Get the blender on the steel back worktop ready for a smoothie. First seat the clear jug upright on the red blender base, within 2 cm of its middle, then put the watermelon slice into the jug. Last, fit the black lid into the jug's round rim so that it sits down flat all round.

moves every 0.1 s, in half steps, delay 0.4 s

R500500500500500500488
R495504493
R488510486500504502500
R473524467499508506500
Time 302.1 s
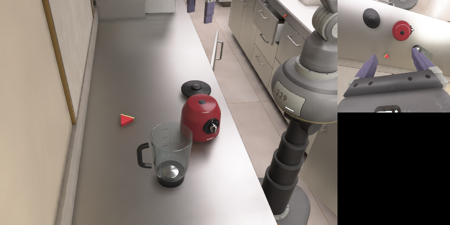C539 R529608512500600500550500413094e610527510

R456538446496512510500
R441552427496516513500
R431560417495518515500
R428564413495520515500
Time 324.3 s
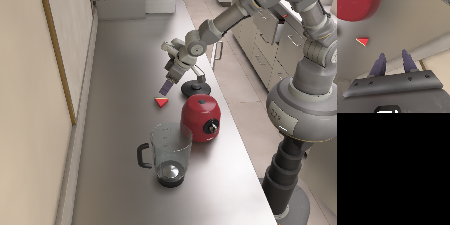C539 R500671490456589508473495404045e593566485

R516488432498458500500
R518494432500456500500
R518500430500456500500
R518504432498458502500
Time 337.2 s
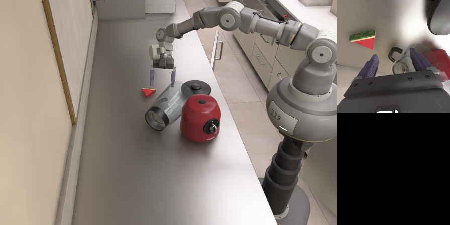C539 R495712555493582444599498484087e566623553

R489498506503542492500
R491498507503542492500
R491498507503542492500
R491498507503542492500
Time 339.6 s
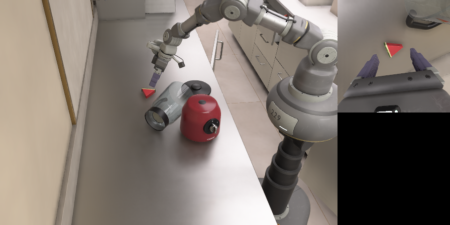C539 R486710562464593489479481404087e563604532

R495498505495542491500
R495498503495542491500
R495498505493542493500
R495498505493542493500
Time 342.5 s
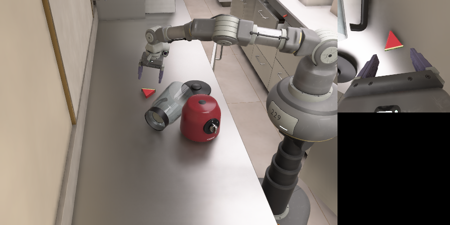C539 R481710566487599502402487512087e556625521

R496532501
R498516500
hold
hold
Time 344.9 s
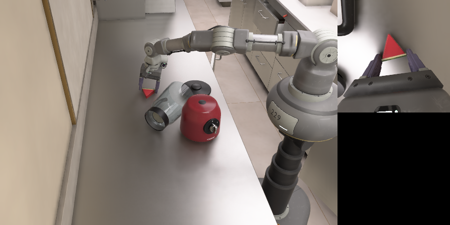C539 R478725566486599501402486512069e556638526

R500486500
R502468498
R507436497502496500500
R513408492504490501500
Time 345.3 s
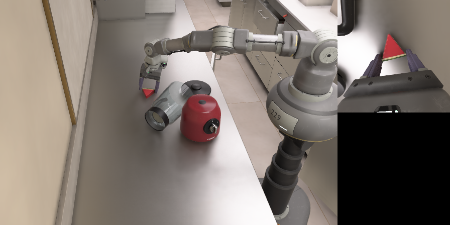C539 R478725566486599501402486512067e556638526

R529390487506480501500e506394442
R542384481508470501500
R553382476510462502500
R557380473512460500500
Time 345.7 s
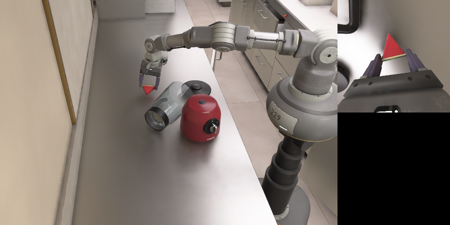C539 R479718566486599502402486511067e555633524

R559382474512458500500
R559382474512458500500
R557384473510458502500
R557382473510458502500e565398462
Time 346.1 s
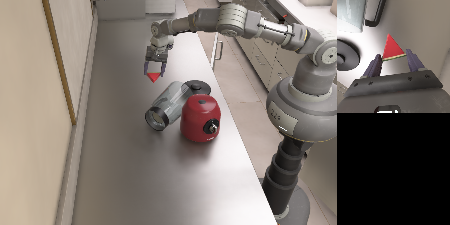C539 R488694562483598505402484487067e560605511

R557382475510458500500e570406467
R557382475512458500500
R557386473512458500500
R558386471512458502500
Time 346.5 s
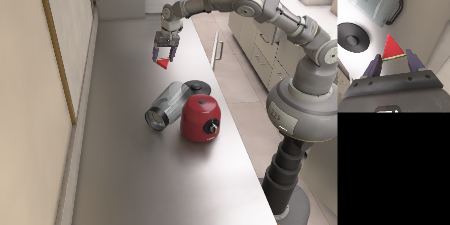C539 R498673557480598507409484461067e571584503

R557392465510458502500
R555398461510458502500
R553408452510458504500
R552416446510456504500
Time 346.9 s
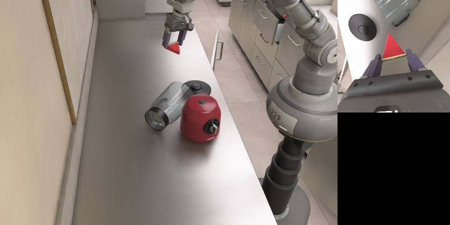C539 R508654552477597509421487440067e582571499

R551426440510456504500
R548434433510456504500
R545444426509458506500
R544454418507458507500
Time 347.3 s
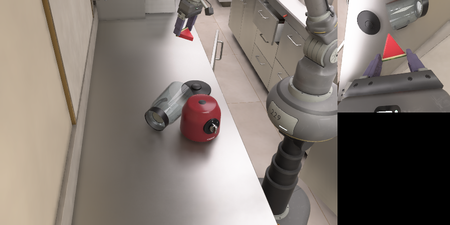C539 R519635543472596508444490418067e606555498

R543466412507456507500
R540476405507456507500
R538486397507456507500
R534496392505458507500
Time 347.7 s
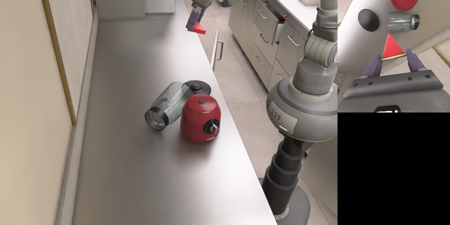C539 R527624530466594506468494405067e625547503

R531504400505464507500
R525508415503470507500
R516508440501480504500
R510506463500486502500
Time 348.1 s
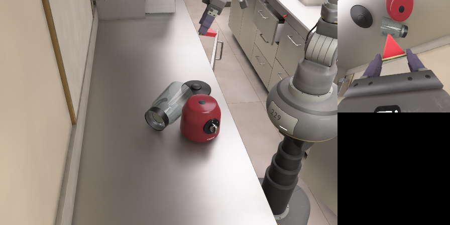C539 R534621512461592500496498400067e639545514

R505504483
hold
hold
R500498500
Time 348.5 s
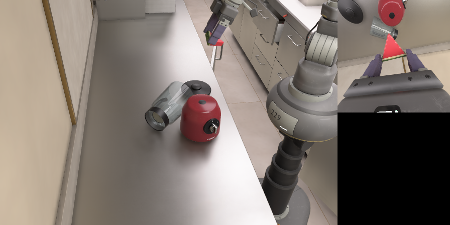C539 R538623499458591496511501401067e642545517

hold
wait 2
R501510494
R501522484498498498500
R502544466499496494500
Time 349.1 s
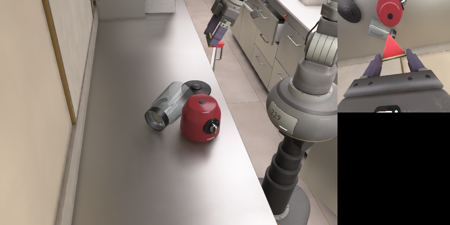C539 R538623498458591495512500401067e642545517

R502564452500496490500
R502584438500494488500
R503594432498492488500
R504598428498492488500e445520404
R504598428496492485500
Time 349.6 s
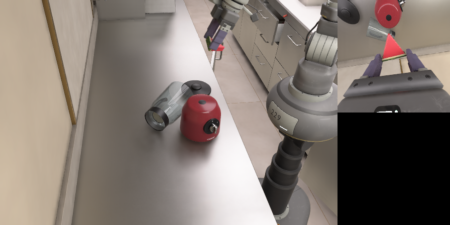C539 R538628494461592494514499401067e638545511

R504598426498492486500
R504598426498494486500
R504598428498494488500
R504598426496492487500
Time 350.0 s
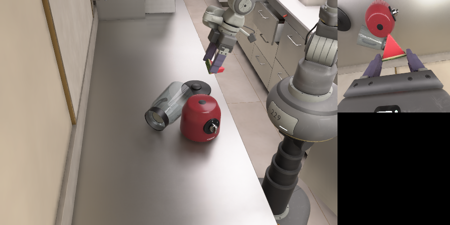C539 R538646481469595492518497402067e627548494

R504598426496492485500
R504598426496492485500
R504598426498494486500
R504598426498492488500
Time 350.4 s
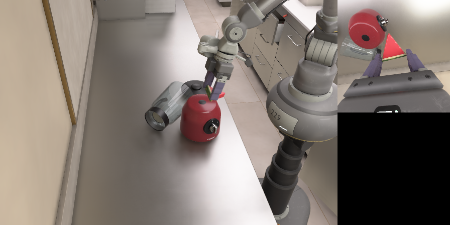C539 R539664468478597490522495403067e615555480

R504598426498492488500
R504596428498494488500
R504596428496494485500
R504596428496494485500e454584450
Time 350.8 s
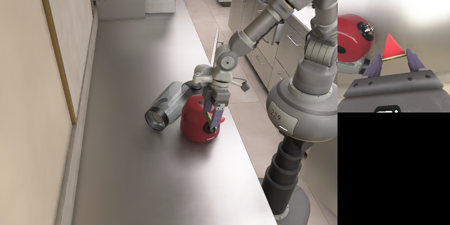C539 R540683454488599488526491404067e604566470

R502594438498494488500
R502588450499496492500
R501578468499496496500
R501568482
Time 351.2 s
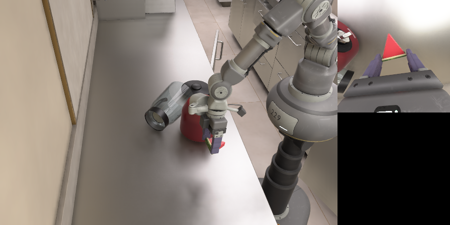C539 R540702441498599487529488405067e593581460

R499552492498500500500
R501536496
R500518498
R500508500500500500515
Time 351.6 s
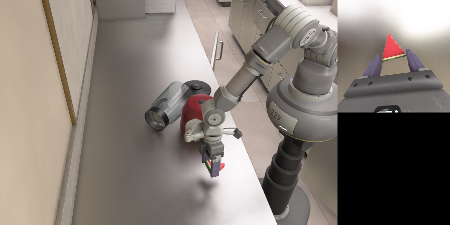C539 R541718432504599487531486406067e588594454

hold
hold
hold
hold
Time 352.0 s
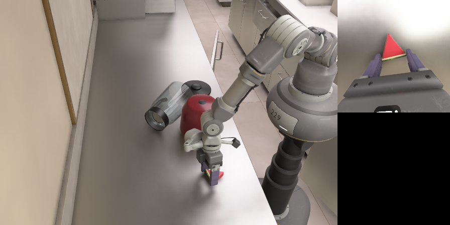C539 R541725431504599486531486406067e586598454

hold
hold
hold
R500486500
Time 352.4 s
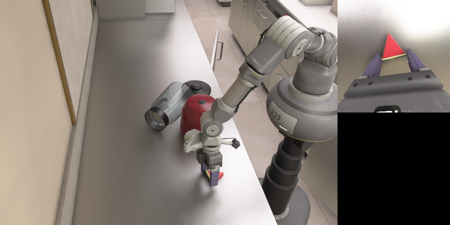C539 R541725431504599486531486406082e586598454

R500470500
R500440502498500500500
R499414508496502499500
R496394522492506501500
R496386538488512498464
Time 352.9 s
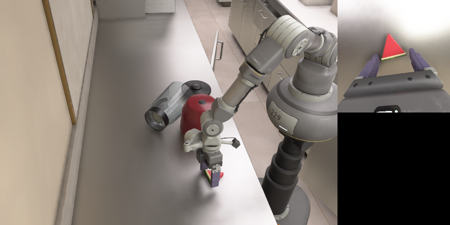C539 R541723431504599486531486406082e586597454

R493390556480518497500e518414576
R488396569476522496500
R487400577472524495500
R486402581472524497500
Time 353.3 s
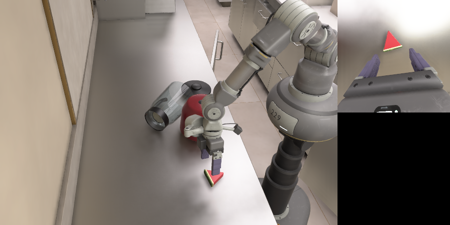C539 R540705435503598482527481406082e591583461

R488408585470526497500
R487416591470526499500
R488426595469528501500
R488434597469528505500
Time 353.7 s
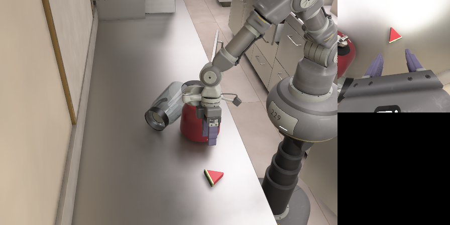C539 R538686448501594465513465407046e593568479

R489446600468528507500
R489456604468528509500
R488468606468526509500
R488476606468526511500e492500558
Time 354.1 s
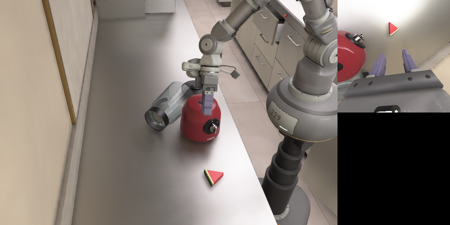C539 R536672465492585448497448415046e598560496

R488484606467528513500
R490488606469528513500
R492492608469528513500
R492492610469528513500
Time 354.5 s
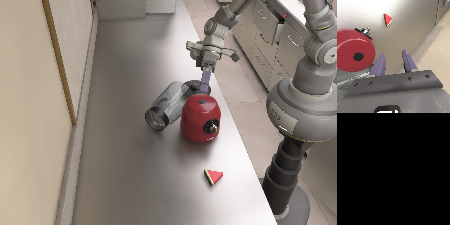C539 R534665482479574436488433427046e599557506

R492494610469528515500
R492496610469528515500
R490504608471528515500
R488514606471528515500
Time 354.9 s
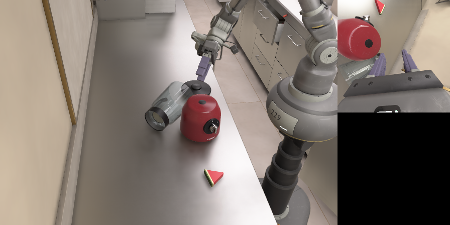C539 R532663505459555427483417447046e595560520

R485532601471528515500
R484552595471528515500
R480578580475526516500
R481594564479522515500
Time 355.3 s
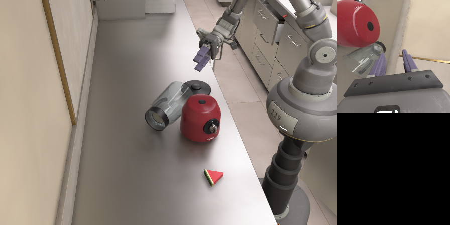C539 R530663525441536428484407467046e589568535

R481602541484518513500
R483594526488514510500
R488572512495510507500
R493548507497506504500e484550513
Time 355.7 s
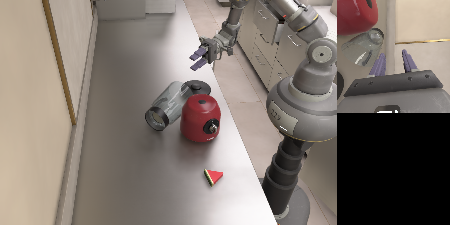C539 R527676541427517434490402485046e580587551

R496526501500504502500e489526502
R498512500e494514499
hold
R500500500
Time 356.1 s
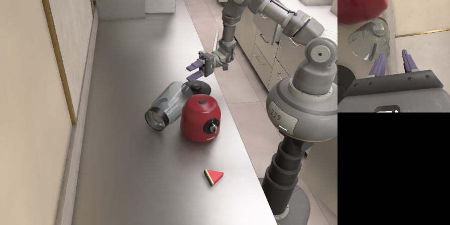C539 R524690545422509438495400492046e575603559

hold
hold
hold
R491502492
R480504484
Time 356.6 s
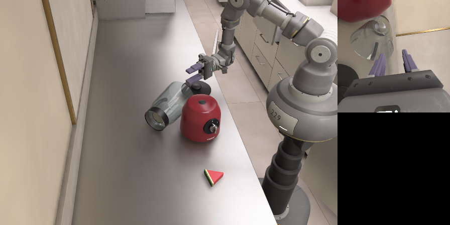C539 R524692545421509439495400492046e574605559

R465510470
R454512460
R451512451
R456508450500500498500
R462504449
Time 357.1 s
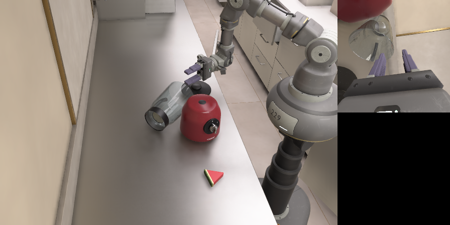C539 R521693543421509439495400492046e573606558

R468502452
R472502459
R479502468
R489502482
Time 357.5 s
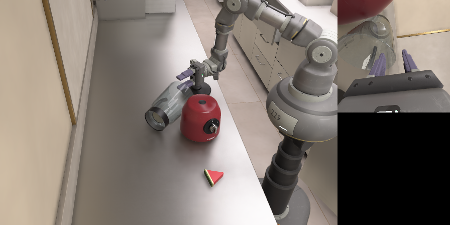C539 R512695534422510439494401492046e569607552

hold
hold
R502498500500500500460
R500498500500500500460
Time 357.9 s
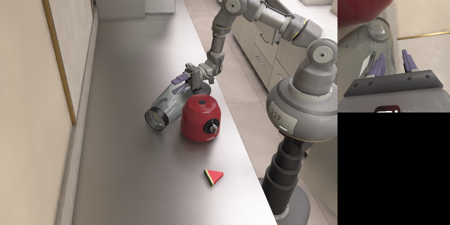C539 R508695527422510439494401492046e568607549

R500498500500500500460
hold
R500500500500500500470
hold
hold
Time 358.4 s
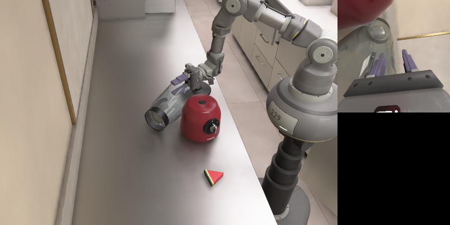C539 R508695527422510439494401492040e568607549

R500500500502500500500
hold
hold
hold
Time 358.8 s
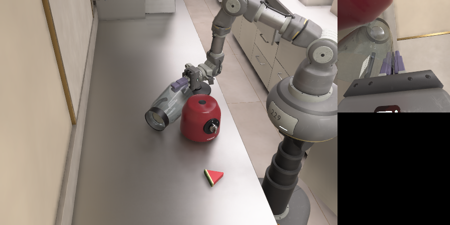C539 R508695527422509438494400492010e568607549

hold
R498494498504500499500
R495488493509500495500
R490482486513500492500
R487480482518500489500
R480474474522500488500
R475466469525500486500
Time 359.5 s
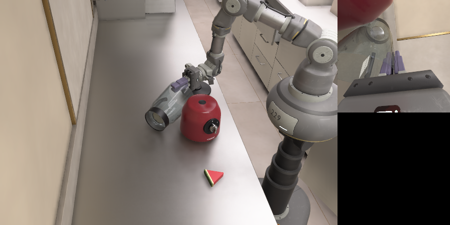C539 R508695527422510438494401492010e568607549

R468460462527500484500
R466454460527500482500
R463456457529500483500
R463458457529500485500
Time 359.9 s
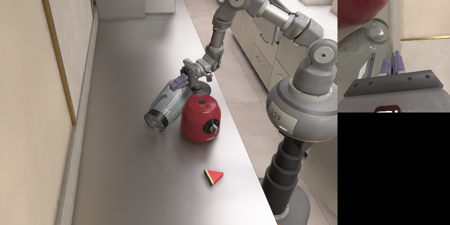C539 R505692524423524441486403480010e569597542

R463464457527500484500
R465466457525498484500
R468470460527498482500
R470472460529500485500
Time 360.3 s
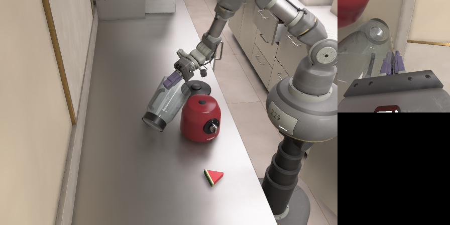C539 R498684516429549450471414457010e575580524

R474474463529500485500
R476476463529500485500
R477480468529500483500
R475482467529500483500
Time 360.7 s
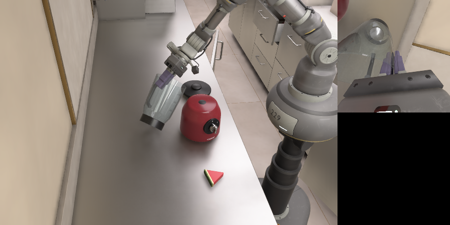C539 R492680509437566459461427443010e578575516

R475488465529500483500
R475492465531500483500
R477500468531500483500
R479504468531498483500
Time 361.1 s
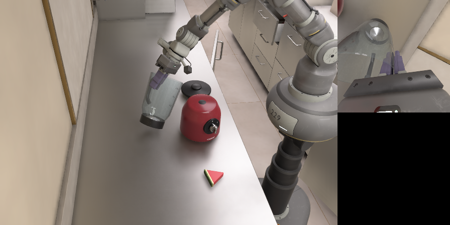C539 R487676502448582477452449429010e580574499

R479510468532498481500
R479514468534500481500
R479516468531500483500
R479518468529498485500
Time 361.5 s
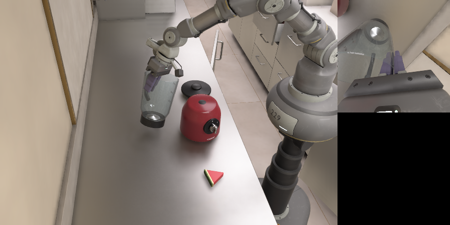C539 R483676496459591492447469421010e579580484

R482514473525498486500
R487510480520498489500
R492504485515500494500
R497500491511500496500
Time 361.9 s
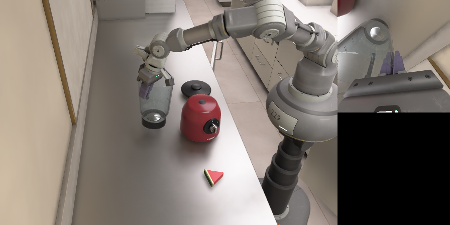C539 R479679490471595511444493417010e575595471

hold
hold
hold
hold
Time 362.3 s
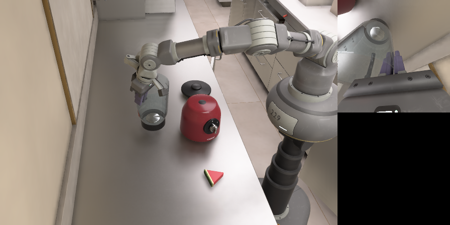C539 R476682485479595523444508417010e571607468

hold
R502480500502500498500
R504464501500500498500
R504434501498500500500
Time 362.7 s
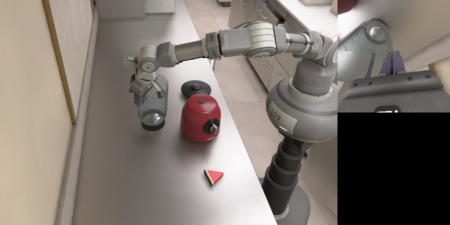C539 R475682485479595524445509417010e570608468

R506414501498498502500
R506394499498496502500
R512388498498492502500e523446506
R521384497498488502500e532440503
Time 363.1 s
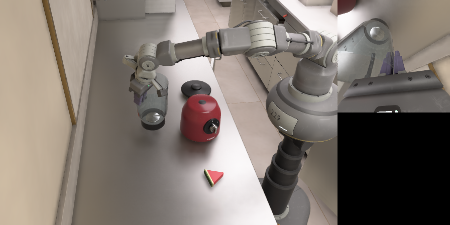C539 R475680485479595524444508417010e570607469

R531384497500482502500
R551394498500476500500
R569410498502468498500
R596436498502462498500
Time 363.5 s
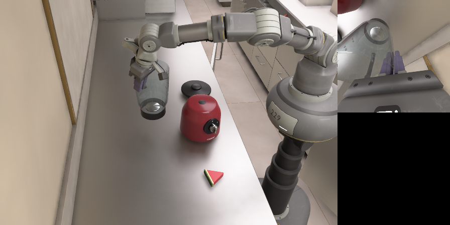C539 R476660485477596519447504415010e575594471

R616458495504460499500
R631480496503460496500
R634494496503460496500
R633506496503460496500e607424536
